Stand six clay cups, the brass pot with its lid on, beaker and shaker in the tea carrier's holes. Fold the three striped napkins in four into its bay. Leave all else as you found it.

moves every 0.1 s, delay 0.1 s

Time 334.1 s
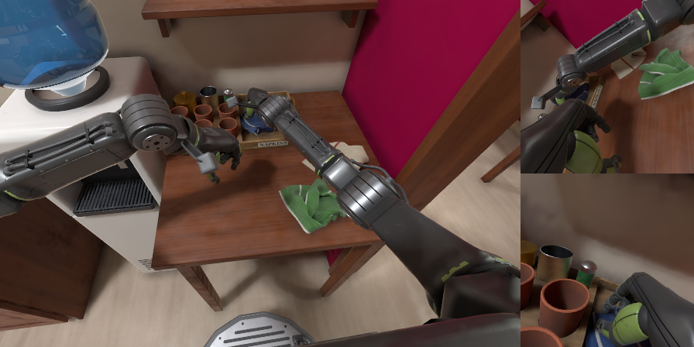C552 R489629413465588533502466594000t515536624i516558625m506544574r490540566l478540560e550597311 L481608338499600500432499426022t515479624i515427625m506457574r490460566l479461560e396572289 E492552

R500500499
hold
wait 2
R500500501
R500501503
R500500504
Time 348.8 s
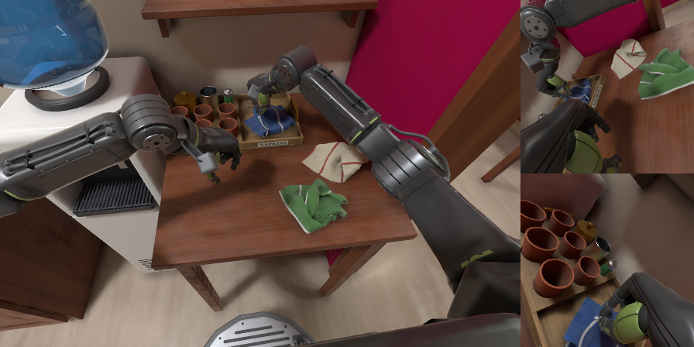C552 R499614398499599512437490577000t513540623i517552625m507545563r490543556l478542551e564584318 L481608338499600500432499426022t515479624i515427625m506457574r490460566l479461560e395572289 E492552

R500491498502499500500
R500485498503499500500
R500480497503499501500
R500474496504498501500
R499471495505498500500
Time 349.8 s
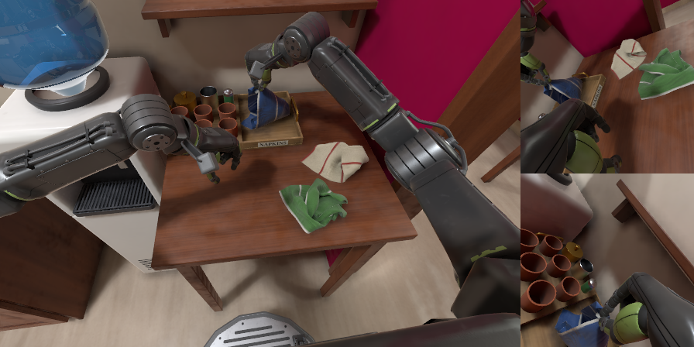C552 R498590396496596527433477570000t513540623i517551624m507545563r490543556l478542551e568578319 L481608338499600500432499426022t515479624i515427625m506457574r490460566l479461560e395572289 E492552

R498470495505498500500e503488503
R498470495505497500500e504487503
R497471495505497500500
R497471495505498499500
R496470494505498499500
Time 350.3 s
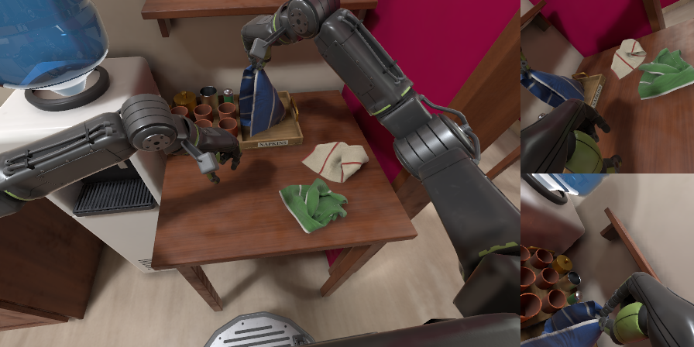C552 R497575394496593536430471565000t513540623i517551624m507545563r490543556l478542551e570571321 L481608338499600500432499426022t515479624i515427625m506457574r490460566l479461560e395572289 E492552

R496470494505498500500
R496470495505498500500
R496471495505497500500
R496470494505497499500
R497471494505498499500
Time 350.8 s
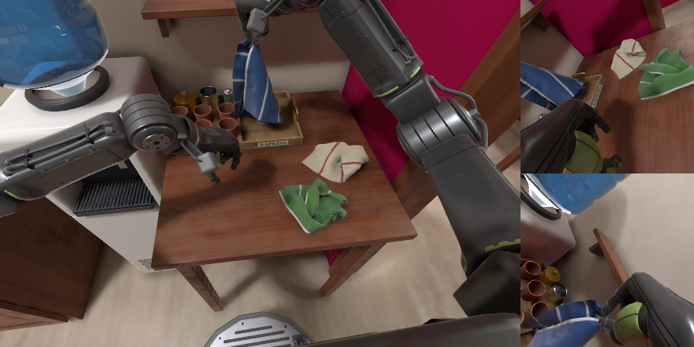C552 R495559392494589544426466559000t513540623i517551624m507545563r490543556l478542551e568565323 L481608338499600500432499426022t515479624i515427625m506457574r490460566l479461560e395572289 E492552

R497471494505498500500
R497471495505498500500
R497470495505498500500
R497470495505498499500
R497472494505498499500
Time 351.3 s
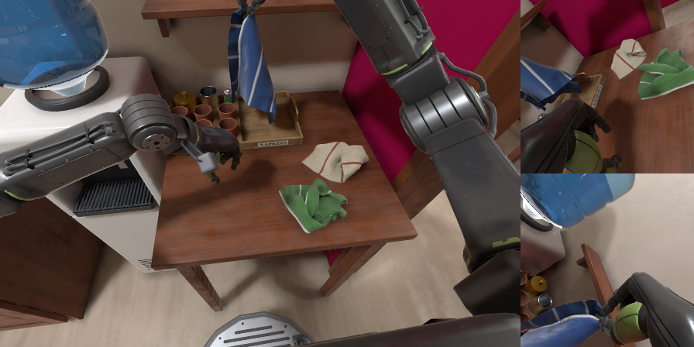C552 R493543390493585552424462553000t512540623i517551624m507545563r490543556l478542551e566557324 L481608338499600500432499426022t515479624i515427625m506457574r490460566l479461560e395572289 E492552

R497474495504498500500
R497477496504498500500
R498484497
R500489497502499500500
hold
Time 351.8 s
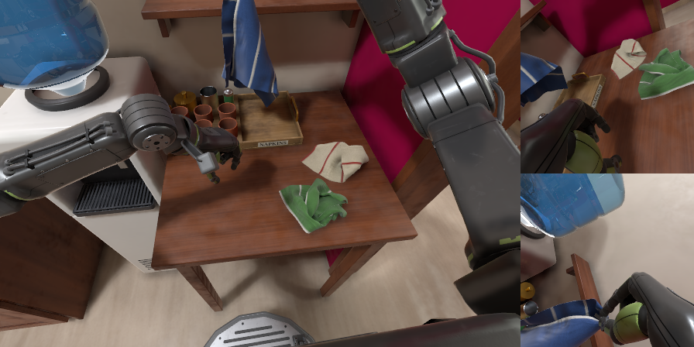C552 R492533389492582557422459548000t512540623i517551624m507545563r490543556l478542551e565552324 L481608338499600500432499426022t515479624i515427625m506457574r490460566l479461560e396572289 E492552

hold
R500499499
hold
hold
hold
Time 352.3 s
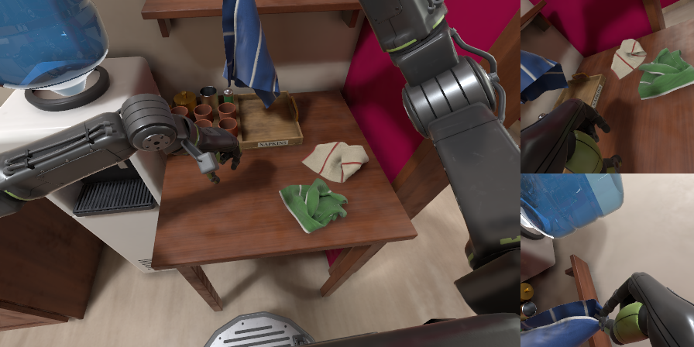C552 R492533389492582557422459548000t512540623i517551624m507545563r490543556l478542551e565552324 L481608338499600500432499426022t515479624i515427625m506457574r490460566l479461560e396572289 E492552

B498500500
B488500500
B473500500
B458500500
B449500500
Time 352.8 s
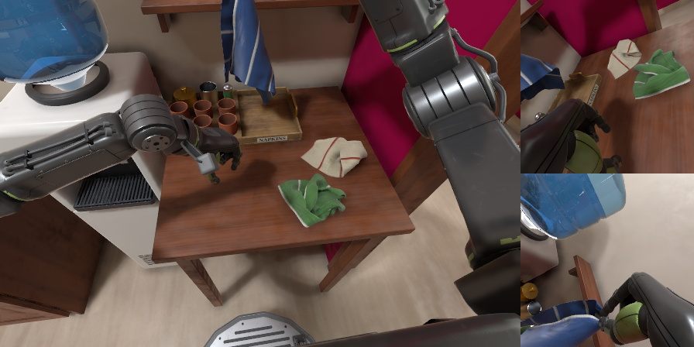C553 R492534388492582557422459548000t512540623i517551624m507545563r490543556l478542551e565552321 L481608336499600499432499426022t515479624i515427625m506457574r490460566l479461560e396572286 E492552

B446500500
B451500500
B463500500
B479500500
L500502505
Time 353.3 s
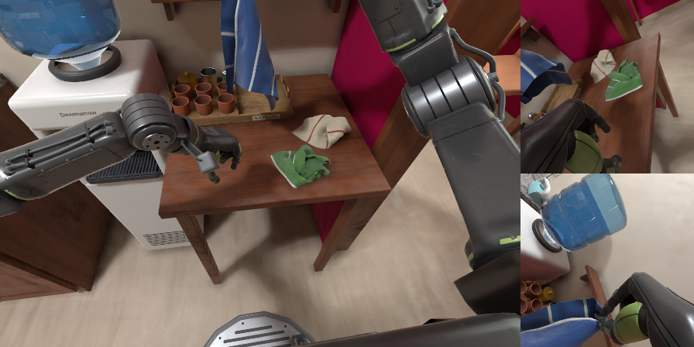C552 R491532390492581558422459548000t512540623i517551624m507545563r490543556l478542551e564552327 L480607339499600501432500426022t515479624i515427625m506457574r490460566l479461560e395573292 E492552

hold
hold
hold
L501497495500500500500
hold
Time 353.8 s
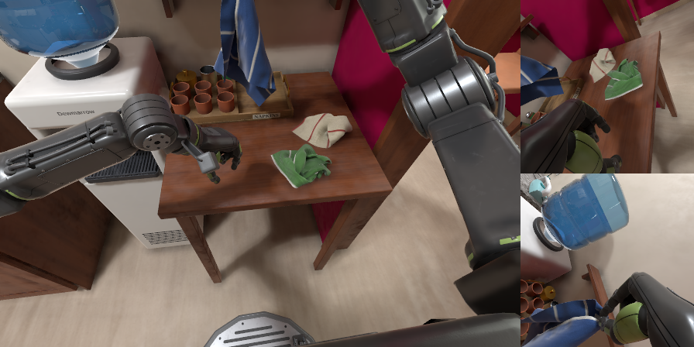C552 R492533389492582557422459548000t512540623i517551624m507545563r490543556l478542551e565552324 L481608337499600499433499426022t515479624i515427625m506457574r490460566l479461560e396572289 E492552

hold
hold
hold
hold
hold
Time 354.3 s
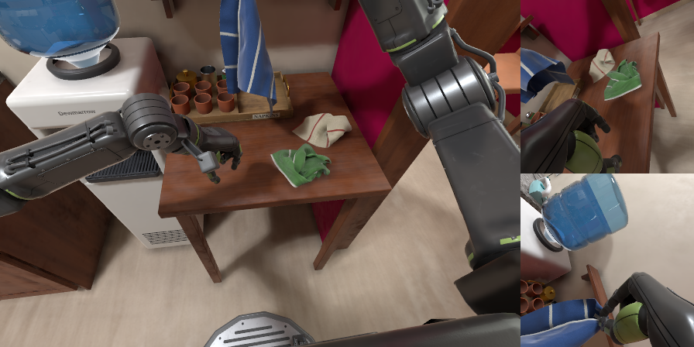C552 R492533389492582557422459548000t512540623i517551624m507545563r490543556l478542551e565552324 L481608338500600499432499426022t515479624i515427625m506457574r490460566l479461560e396572289 E492552

hold
hold
hold
hold
hold
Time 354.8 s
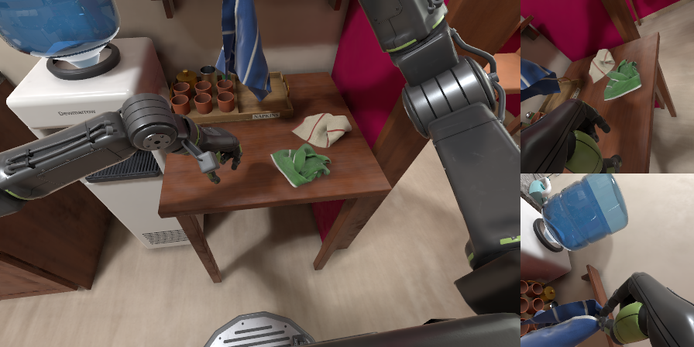C552 R492533389492582557422459548000t512540623i517551624m507545563r490543556l478542551e565552324 L481608338499600499432499426022t515479624i515427625m506457574r490460566l479461560e396572289 E492552

hold
hold
hold
hold
hold
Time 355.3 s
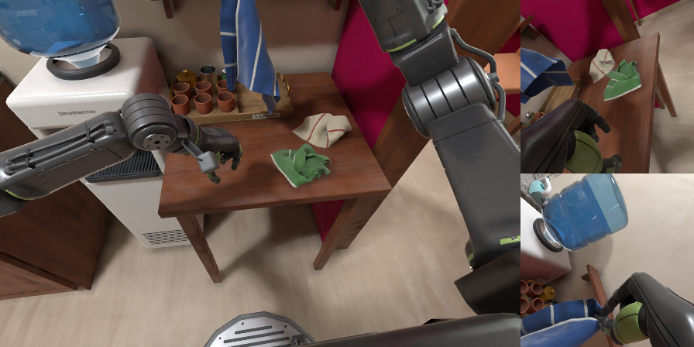C552 R492533389492582557422459548000t512540623i517551624m507545563r490543556l478542551e565552324 L481608338499600499432499426022t515479624i515427625m506457574r490460566l479461560e396572289 E492552

hold
hold
hold
hold
hold
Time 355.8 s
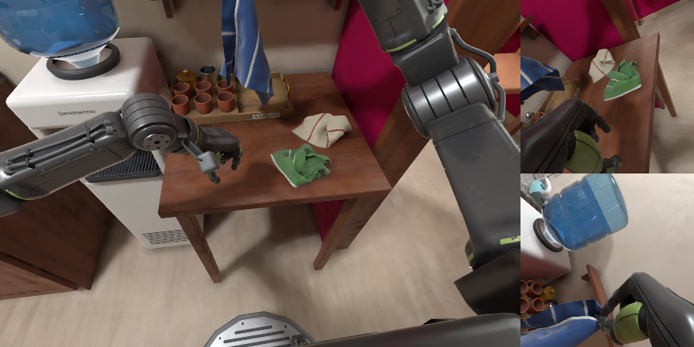C552 R492533389492582557422459548000t512540623i517551624m507545563r490543556l478542551e565552324 L481608338499600499432499426022t515479624i515427625m506457574r490460566l479461560e396572289 E492552

hold
hold
hold
hold
hold
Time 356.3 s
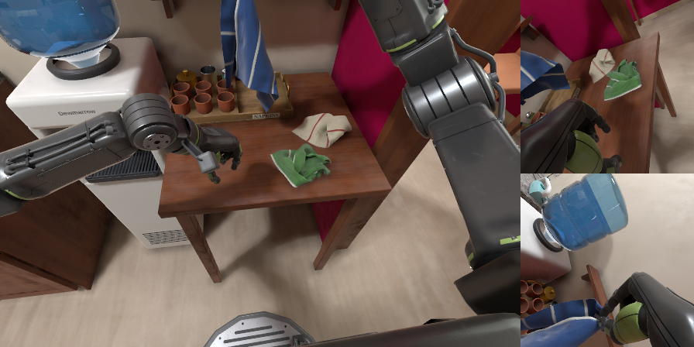C552 R492533389492582557422459548000t512540623i517551624m507545563r490543556l478542551e565552324 L481608338499600499432499426022t515479624i515427625m506457574r490460566l479461560e396572289 E492552

hold
hold
hold
hold
hold
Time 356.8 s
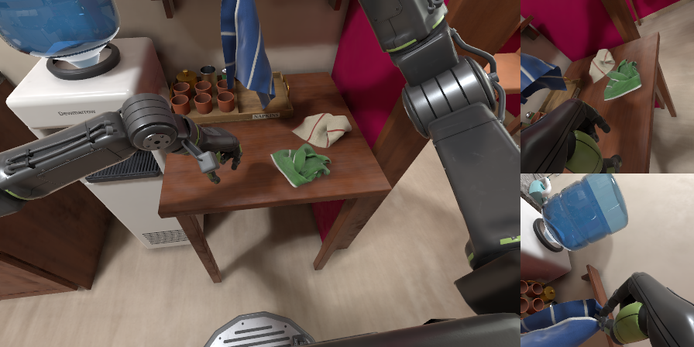C552 R492533389492582557422459548000t512540623i517551624m507545563r490543556l478542551e565552324 L481608338499600499432499426022t515479624i515427625m506457574r490460566l479461560e396572289 E492552

hold
hold
hold
hold
hold
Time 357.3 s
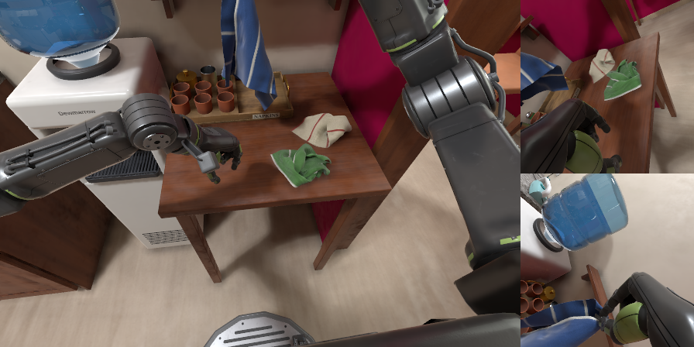C552 R492533389492582557422459548000t512540623i517551624m507545563r490543556l478542551e565552324 L481608338499600499432499426022t515479624i515427625m506457574r490460566l479461560e396572289 E492552

hold
hold
hold
hold
hold
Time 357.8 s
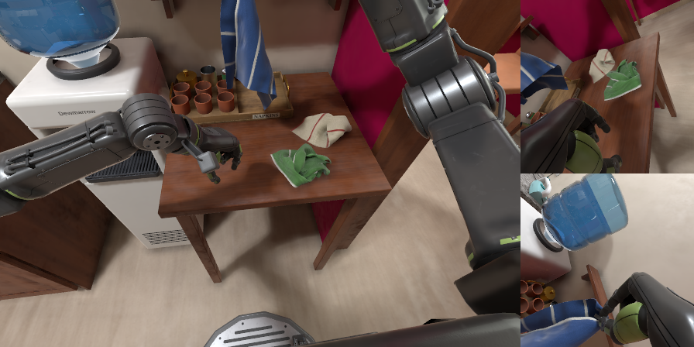C552 R492533389492582557422459548000t512540623i517551624m507545563r490543556l478542551e565552324 L481608338499600499432499426022t515479624i515427625m506457574r490460566l479461560e396572289 E492552

hold
hold
hold
hold
hold
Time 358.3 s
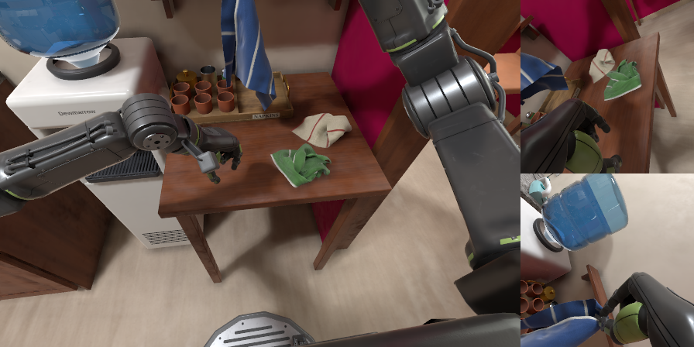C552 R492533389492582557422459548000t512540623i517551624m507545563r490543556l478542551e565552324 L481608338499600499432499426022t515479624i515427625m506457574r490460566l479461560e396572289 E492552

hold
hold
hold
hold
hold
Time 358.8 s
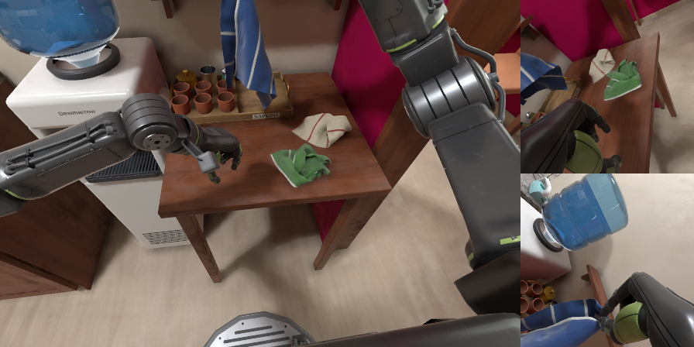C552 R492533389492582557422459548000t512540623i517551624m507545563r490543556l478542551e565552324 L481608338499600499432499426022t515479624i515427625m506457574r490460566l479461560e396572289 E492552

hold
hold
hold
hold
hold
hold
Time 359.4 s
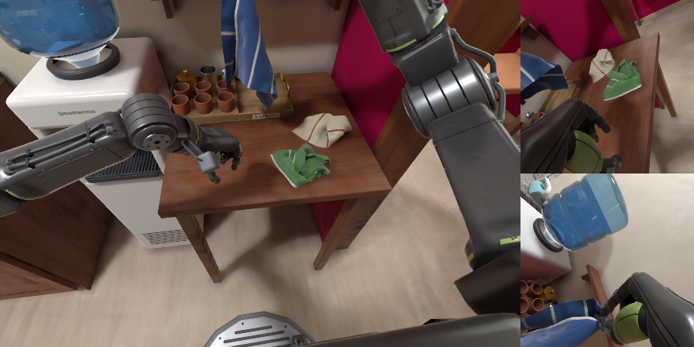C552 R492533389492582557422459548000t512540623i517551624m507545563r490543556l478542551e565552324 L481608338499600499432499426022t515479624i515427625m506457574r490460566l479461560e396572289 E492552

hold
hold
hold
hold
L499498500500499499500
L497497502499498497500t500499500i500501500
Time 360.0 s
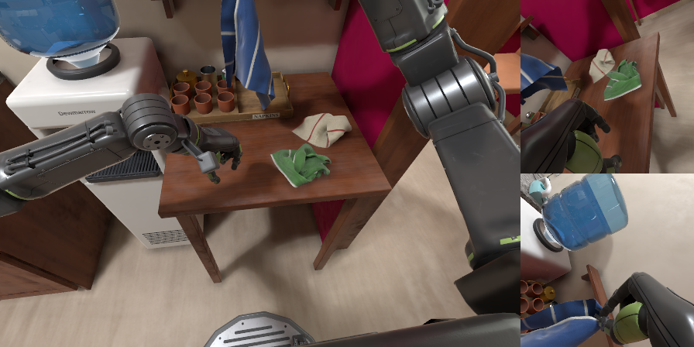C552 R492533389492582557422459548000t512540623i517551624m507545563r490543556l478542551e565552324 L481608338500600499433499426022t515479624i515427625m506457574r490460566l479461560e395572289 E492552

L495495505497496494500t500500501
L493494508496494492500t500499500
L491492510495493490500
L490492511494492489500t500498500i500501500
L490491511494491488500t500499500
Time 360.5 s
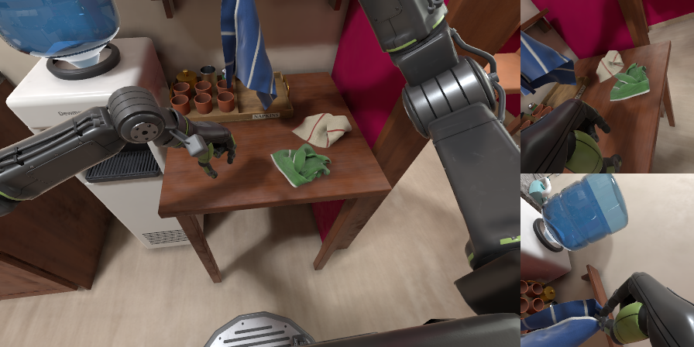C552 R492533389492582557422459548000t512540623i517551624m507545563r490543556l478542551e565552324 L478605342514599493440503420021t515478624i515428625m506457574r490460566l479461560e392574286 E492552

L490491511494491488500
L490492511494492488500
L490492511494492488500
L490492511494491488500t500495499i500505499m500500499r500500499l500500499
L490492511494491488500t500501500i499500500m500499500r500501500l501500500
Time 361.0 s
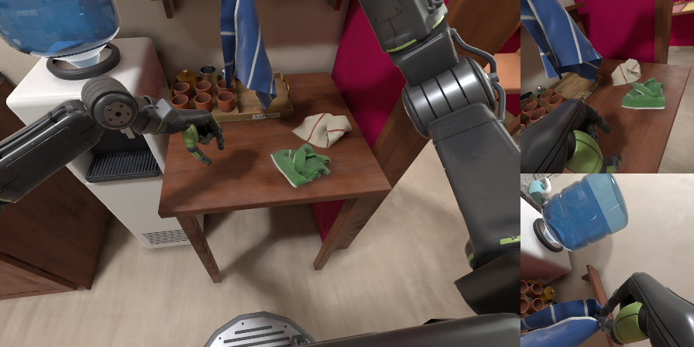C552 R492533389492582557422459548000t512540623i517551624m507545563r490543556l478542551e565552324 L473601348537592485454504411019t515477624i515429625m506457574r490460566l479461559e389576282 E492552

L490492511495491488500t500494499i500506499r500500499
L490492511495491488500t500502500i500499500m500500501r500500501l500500501
L490492511494492488500t501495499i501505499m500500499r500500499l500500499
L491492511494492488500t500502501i500498501m500500501r499500500l500499500
L492493511495491488500t500496500i500504500m500500499r500500499l500500499
